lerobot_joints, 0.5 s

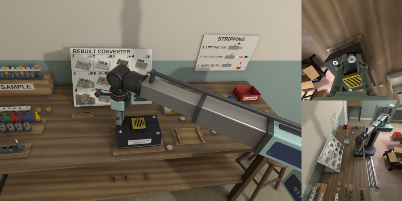R joints 35 92 181 181 0 -92 166, 723 -473 106, 0 -1 -100, -36 -93 1, 23. Torso joints 660. Base. Camera 742 155 753, -18 -74 -64, -98 15 9
{"j1.pos": 35.0, "j2.pos": 91.7, "j3.pos": 181.3, "j4.pos": 181.1, "j5.pos": -0.3, "j6.pos": -91.6, "j7.pos": 165.8, "grip.pos": 24, "t1.pos": 660.2, "forward.pos": 0.0, "left.pos": 0.0, "turn_left.pos": 0.0}

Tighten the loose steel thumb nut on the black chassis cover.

{"j1.pos": 35.0, "j2.pos": 91.7, "j3.pos": 181.4, "j4.pos": 181.2, "j5.pos": -0.3, "j6.pos": -91.7, "j7.pos": 166.2, "grip.pos": 40, "t1.pos": 660.3, "forward.pos": 0.3, "left.pos": 0.0, "turn_left.pos": 0.0}
